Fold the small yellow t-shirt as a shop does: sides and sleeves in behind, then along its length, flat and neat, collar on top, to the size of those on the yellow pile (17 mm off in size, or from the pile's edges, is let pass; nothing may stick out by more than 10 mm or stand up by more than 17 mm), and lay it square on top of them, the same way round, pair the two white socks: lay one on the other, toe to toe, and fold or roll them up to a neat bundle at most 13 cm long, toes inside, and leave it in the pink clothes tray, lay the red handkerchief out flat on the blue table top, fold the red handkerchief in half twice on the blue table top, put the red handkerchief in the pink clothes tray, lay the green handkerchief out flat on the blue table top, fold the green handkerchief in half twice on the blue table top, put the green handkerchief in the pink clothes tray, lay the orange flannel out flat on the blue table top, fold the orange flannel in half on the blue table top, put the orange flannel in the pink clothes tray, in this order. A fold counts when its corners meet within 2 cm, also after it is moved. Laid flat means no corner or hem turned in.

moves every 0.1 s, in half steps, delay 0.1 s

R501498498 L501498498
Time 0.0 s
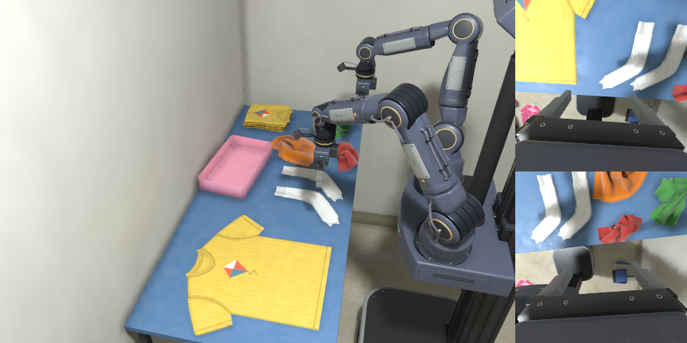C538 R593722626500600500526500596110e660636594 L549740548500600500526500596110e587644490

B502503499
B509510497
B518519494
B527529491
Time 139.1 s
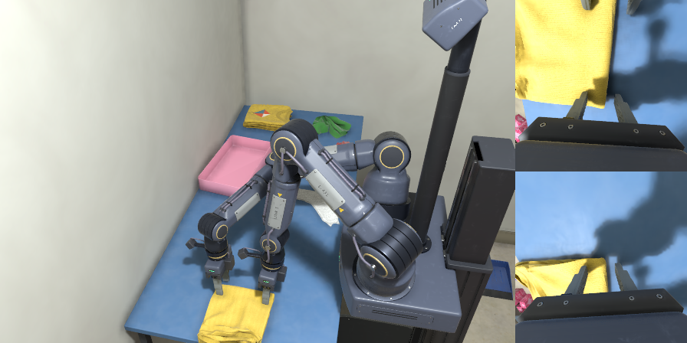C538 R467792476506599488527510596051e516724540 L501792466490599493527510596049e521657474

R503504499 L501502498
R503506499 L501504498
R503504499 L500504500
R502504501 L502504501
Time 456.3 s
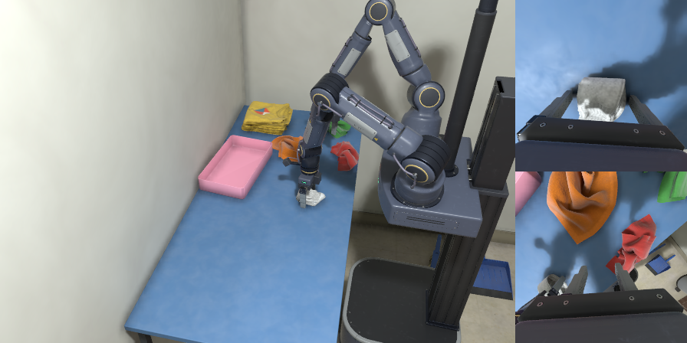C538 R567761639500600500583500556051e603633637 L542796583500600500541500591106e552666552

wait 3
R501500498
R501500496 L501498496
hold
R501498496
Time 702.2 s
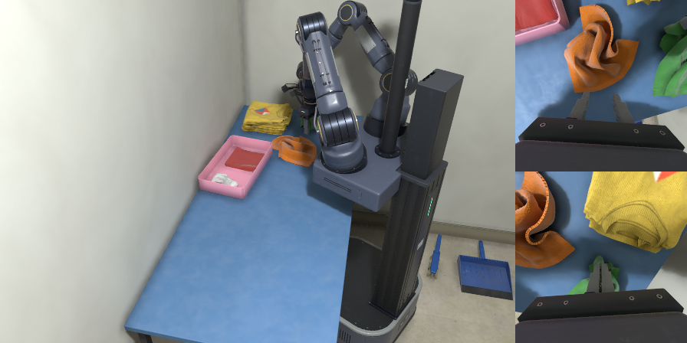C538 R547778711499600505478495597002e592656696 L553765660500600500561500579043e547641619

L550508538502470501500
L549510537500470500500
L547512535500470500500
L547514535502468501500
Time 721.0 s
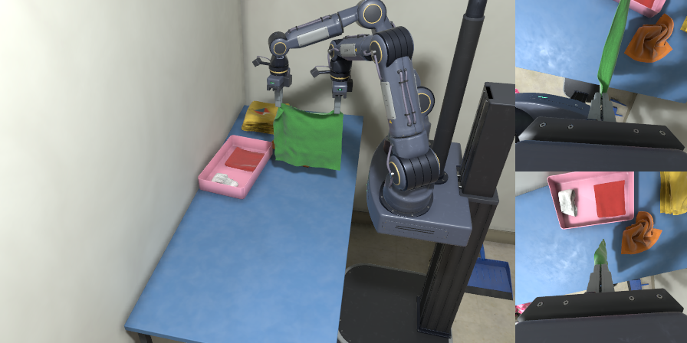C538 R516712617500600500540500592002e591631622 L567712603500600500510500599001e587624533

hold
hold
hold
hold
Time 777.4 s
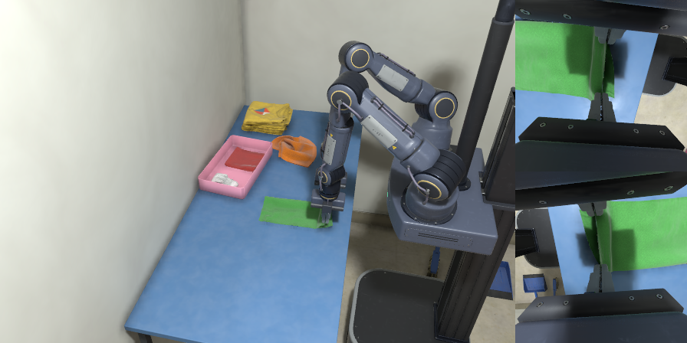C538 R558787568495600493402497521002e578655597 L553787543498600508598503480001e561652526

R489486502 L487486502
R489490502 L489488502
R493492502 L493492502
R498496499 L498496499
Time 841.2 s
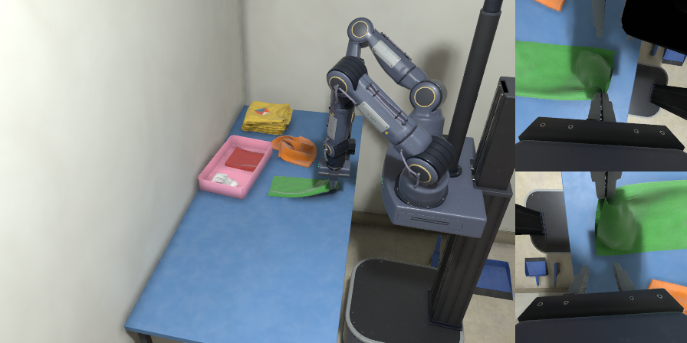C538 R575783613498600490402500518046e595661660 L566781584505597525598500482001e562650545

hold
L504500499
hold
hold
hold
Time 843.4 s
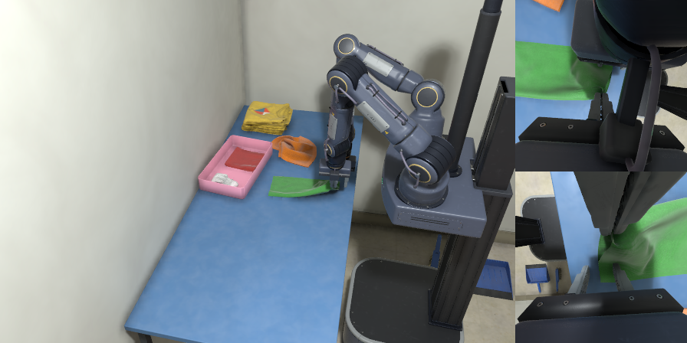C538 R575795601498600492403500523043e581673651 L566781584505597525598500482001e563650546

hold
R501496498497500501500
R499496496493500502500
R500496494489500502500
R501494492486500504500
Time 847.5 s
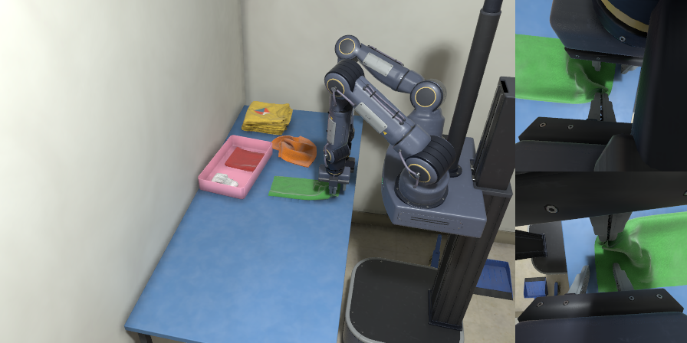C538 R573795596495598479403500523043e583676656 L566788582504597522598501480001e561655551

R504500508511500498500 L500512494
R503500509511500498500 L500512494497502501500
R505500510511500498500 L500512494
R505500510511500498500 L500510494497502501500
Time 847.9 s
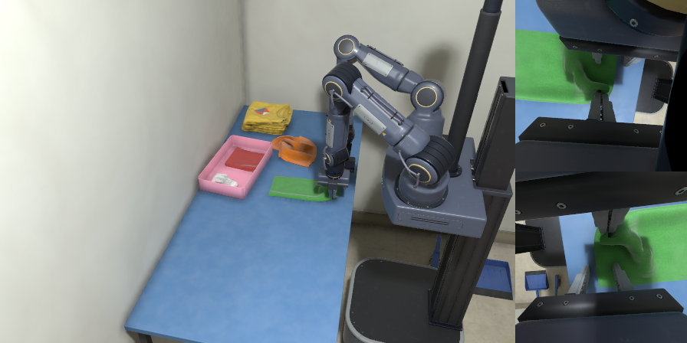C538 R573795598497599487403500523043e581674653 L565791581504598520598500478001e560658552

R506500508511500498500 L500510494
R503500505 L499508496500502500500
R503500503504500499500 L499506496
hold
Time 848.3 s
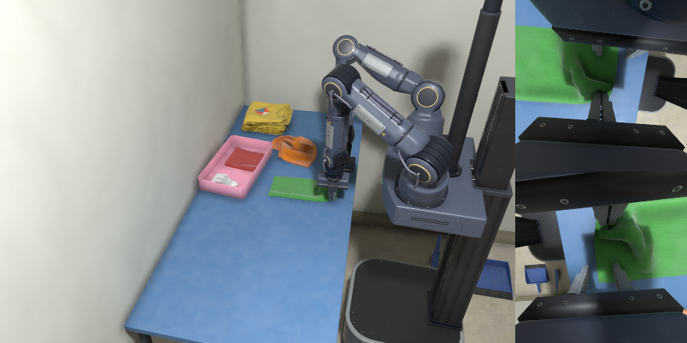C538 R574795600498600493403500523043e580674650 L565793580504598519597500477001e560659553

R502498501
hold
hold
R501494496498500499500 L503500499502500501500
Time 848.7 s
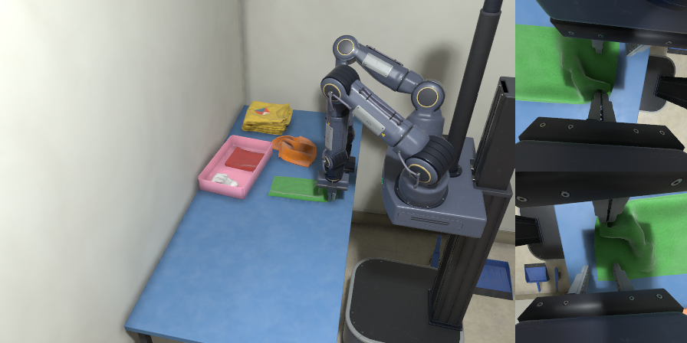C538 R574795601498600494403500523043e580673650 L565793580504598519597500477001e560659553

R500490494494500500500 L501500498506500500500
R499488489490500499500 L501498498509500497500
R496488486488500498500 L501498498512500496500
R494492479
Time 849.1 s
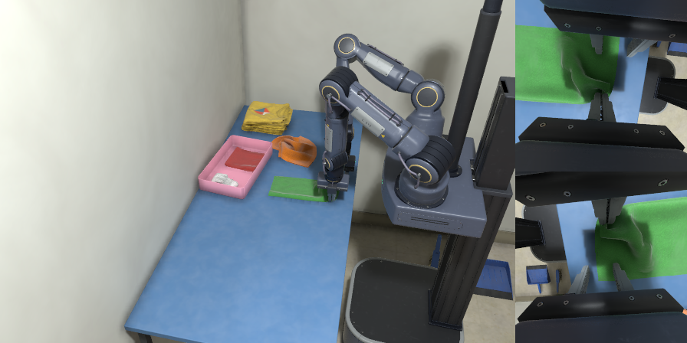C538 R574793599499599489403502523043e582672652 L565793580506597524597500477001e556661548

R495498477
R497502478
R497506484
R499510491
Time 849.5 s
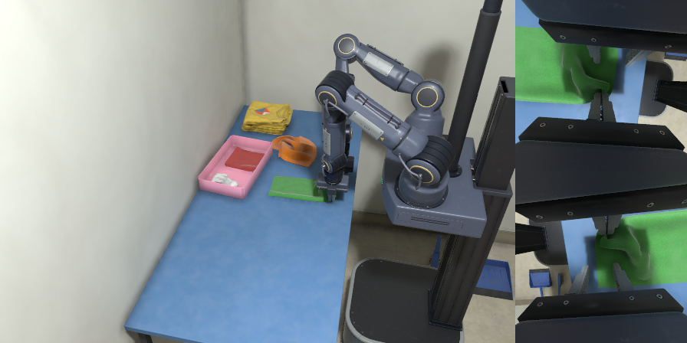C538 R572793595499599486403503523043e580673650 L565794580506596526597500477001e555661547

R502510494
L502498501
R501500498
hold
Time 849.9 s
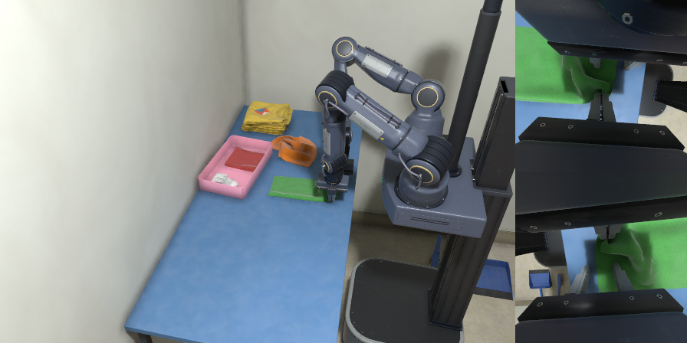C538 R572795594499599486403503523043e579675649 L565793580506596526597500477001e555661547

hold
hold
hold
R502500501
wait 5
R501502498
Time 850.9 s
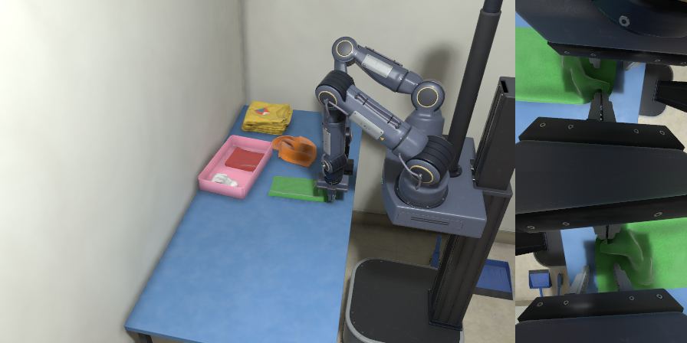C538 R572795594499599486403503523043e579675650 L565793580506596526597500477001e555661547

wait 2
R502498501
hold
R503500499
hold
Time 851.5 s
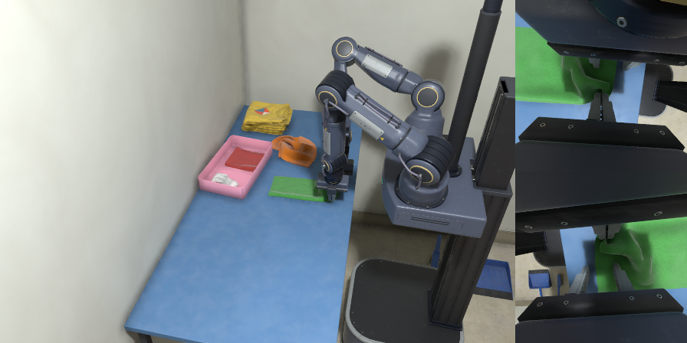C538 R572795594499599486403502523043e579675650 L565793580506596526597500477001e555661547

hold
hold
R503502499
hold
hold
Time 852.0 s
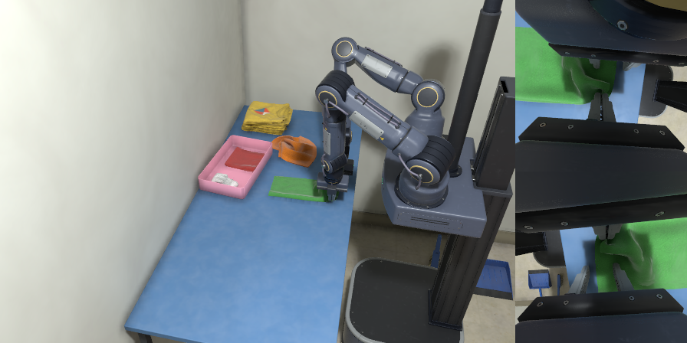C538 R572795594499599487403502523043e579675649 L565793580506596526597500477001e555661547

hold
R502500501
R503500503
R504502506
R506502508501500498500
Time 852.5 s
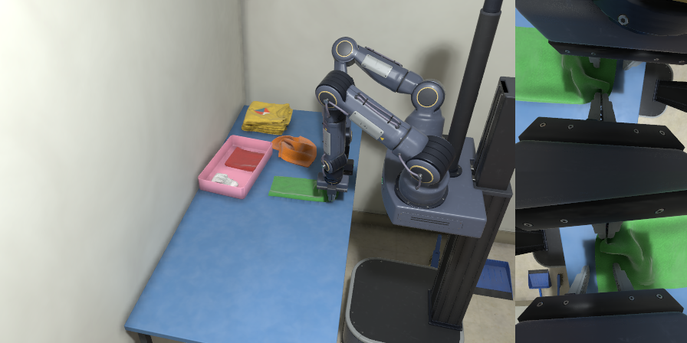C538 R572795595499599487403502522043e579675650 L565793580506596526597500477001e555661547

R507502511
R506502513
R506502513503500499500
R506502513
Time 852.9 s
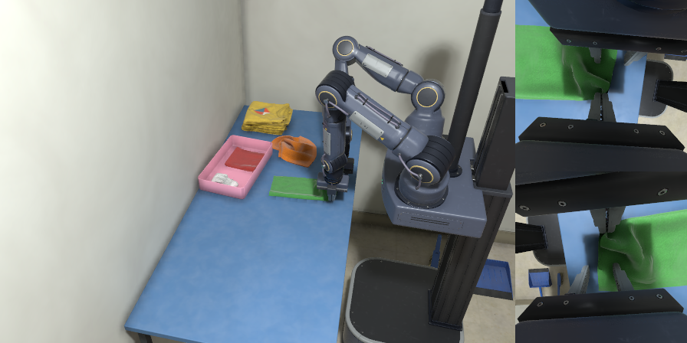C538 R573795598500599488403503522043e580674651 L565793580506596526597500477001e555661547

R507502511503500497500
R507502511
R506502513503502499500
R506502513503502499500
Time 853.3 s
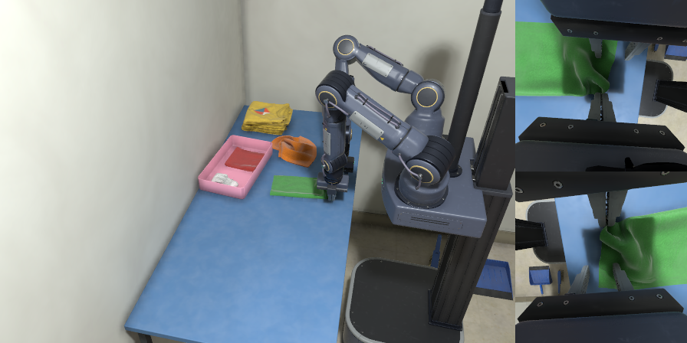C538 R574795600500599489403503523043e581674652 L565793580506596526597500477001e555661547

R507502511503500499500
R507502511503500499500
R506502508503500499500
R504502506503500499500
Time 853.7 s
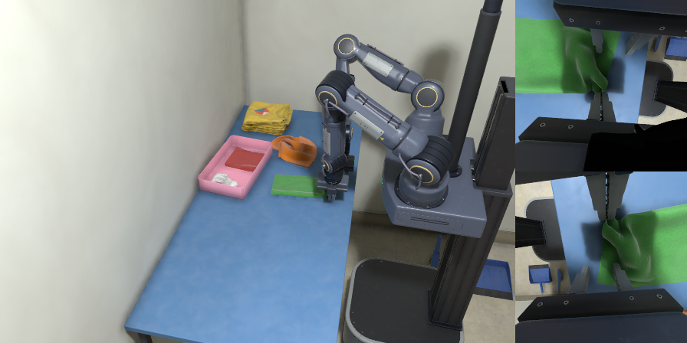C538 R574795602501600490403503523043e582673652 L565793580506596526597500477001e555661547

R505502504
hold
hold
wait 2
R503502503503500499500
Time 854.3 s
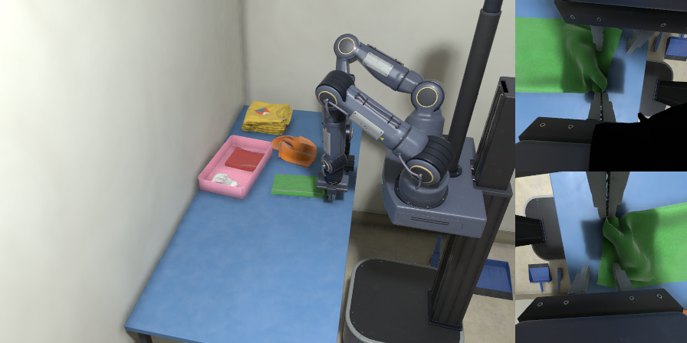C538 R575795602501600491403503523043e582673652 L565793580506596526597500477001e555661547

hold
R504500506504500499500
R504500506
R504502506504502499500
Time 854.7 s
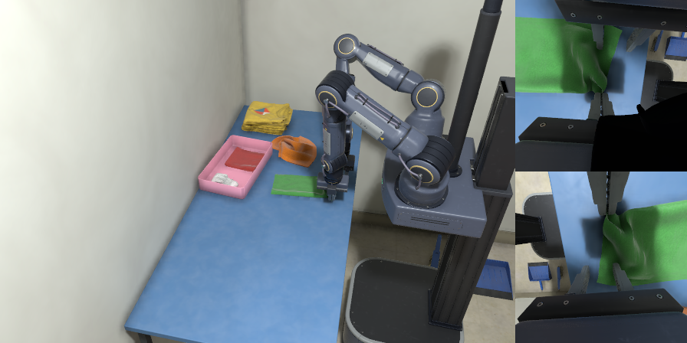C538 R575795603501600493403503523043e581673651 L565793580506596526597500477001e555661547

R504502506504502499500
R504500506504500501500
R504500506
R503500503502500501500
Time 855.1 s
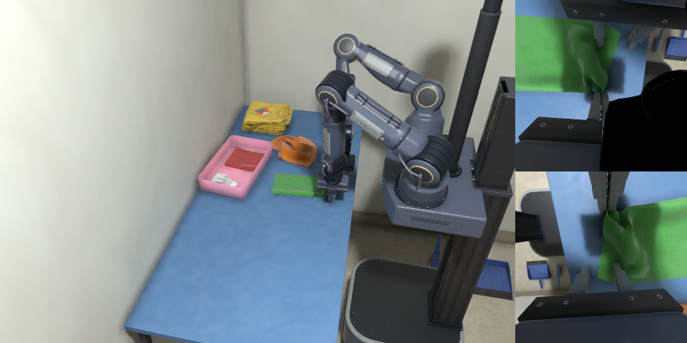C538 R575796604500600495403501523043e581672651 L565793580506596526597500477001e555661547

hold
R502500501
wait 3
R503502499503500499500
hold
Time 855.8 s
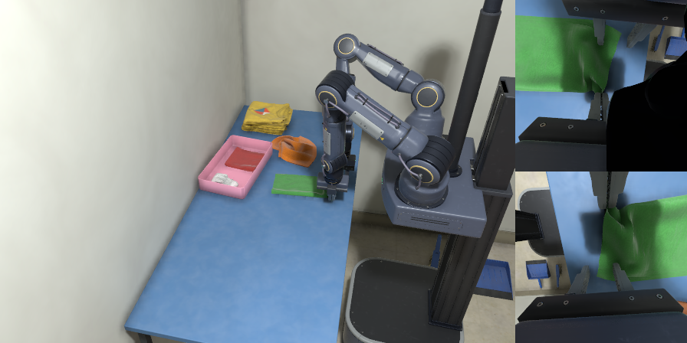C538 R575796605500600496403501523043e581672651 L565793580506596526597500477001e555661547

hold
R501502498501500498500
R503504499
hold
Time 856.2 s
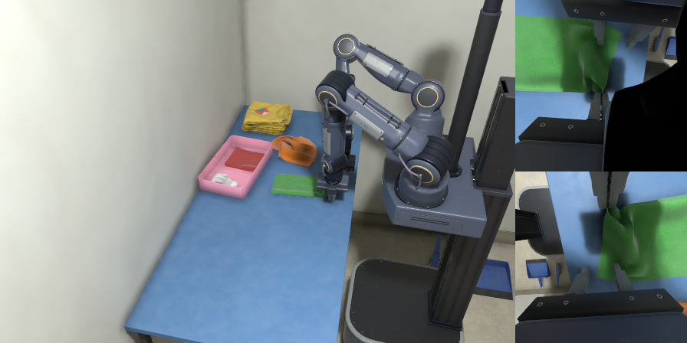C538 R575796605501600497403502523043e581672650 L565793580506596526597500477001e555661547

R503502499
hold
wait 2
R501504498500500500496
R500504500
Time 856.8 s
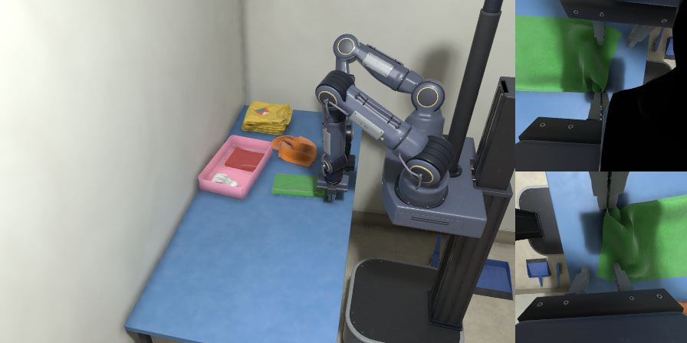C538 R575796605501600497403502523043e580672650 L565793580506596526597500477001e555661547

R500502500498500499493
R498502499
R498502499501500498497
R498504499
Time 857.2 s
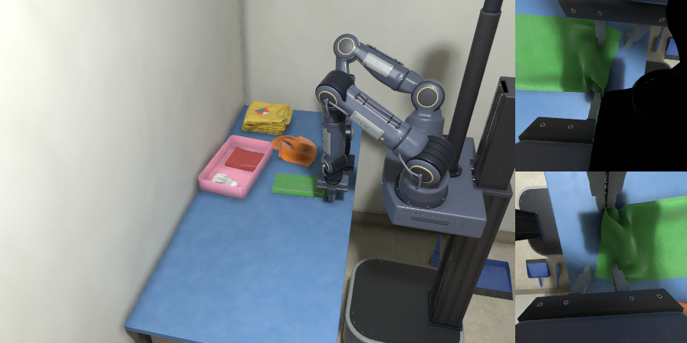C538 R575796605501600497403502523033e581672650 L565793580506596526597500477001e555661547

R498504499500500500497
R498502499
R498502499498500499497
hold
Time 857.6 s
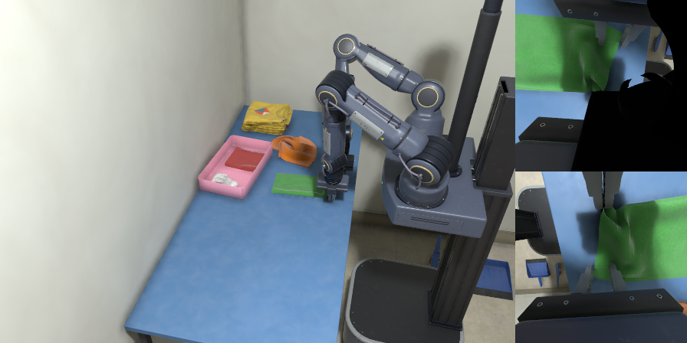C538 R574796605501600497403502523026e581672650 L565793580506596526597500477001e555661547

R498504499500500500497
R498502499
R498502499500500500497
R498504499
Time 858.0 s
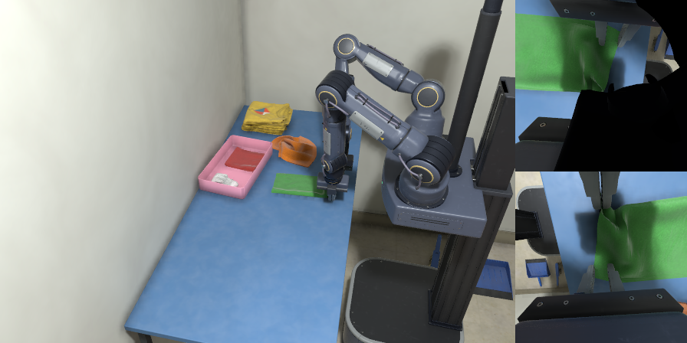C538 R573796605501600497403502523020e581672650 L565793580506596526597500477001e555661547

R498504499500500500497
R497502501
R498502499
hold
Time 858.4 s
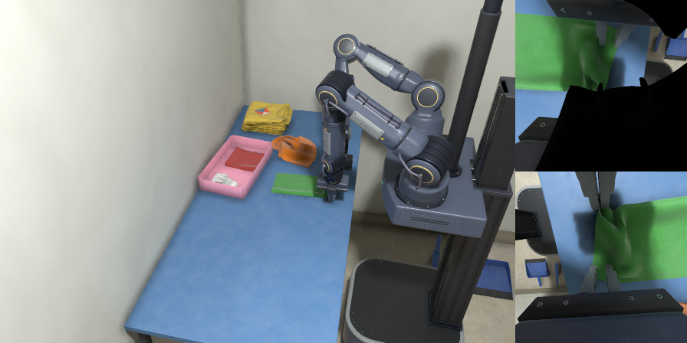C538 R573796605501600497403502523017e581672650 L565793580506596526597500477001e555661547

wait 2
R501502498499500502500
R501504498501500504500
R503504499502500507500
hold
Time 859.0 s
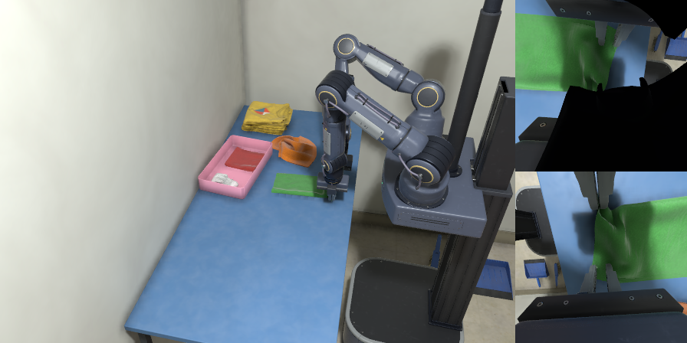C538 R573796605499600498403500523017e580672649 L565793580506596526597500477001e555661547

hold
hold
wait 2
R501502498500500500497
R500502500
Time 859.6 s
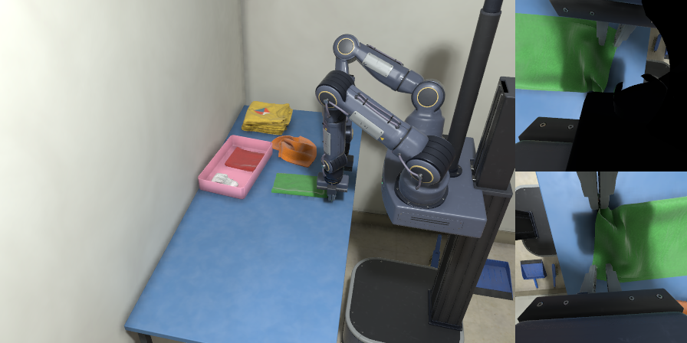C538 R573796605498600498403498523017e580672649 L565793580506596526597500477001e555661547

R498504499499500502495
hold
R498504499499500502497
R496502501
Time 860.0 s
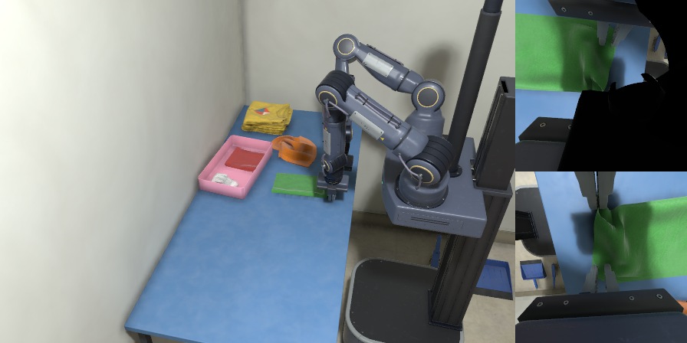C538 R572796605497600498403498523009e580672649 L565793580506596526597500477001e555661547

R496502501499500502495
R496504501
hold
hold
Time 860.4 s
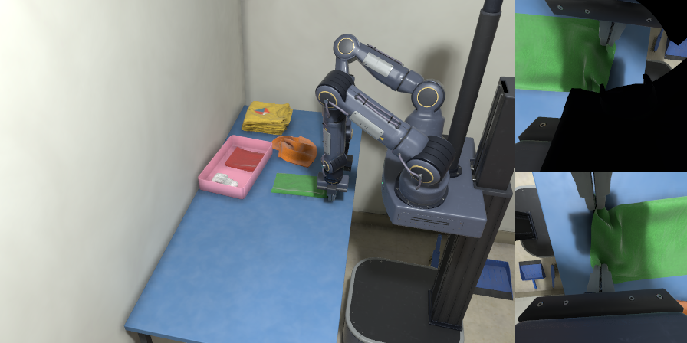C538 R571796606497600498403497523002e581672650 L565793580506596526597500477001e555661547

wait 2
R498500499 L501498498499500502500
R498496499 L501494498496500501500
R498490499497498501500 L500490500493500502500
R498482499494498500500 L499488502491500503500
